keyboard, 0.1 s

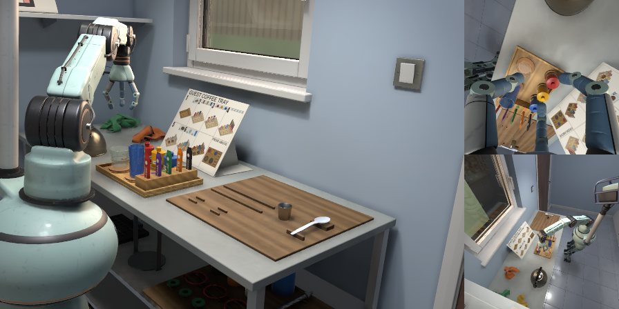R -395 321 1708, -1 100 -1, 76 1 65, 65, tips 0 -41 146, 35 20 146, -35 21 146. Base. Camera 560, 1 28 96, 100 -5 0

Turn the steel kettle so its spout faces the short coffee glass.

B -1 7 0.0
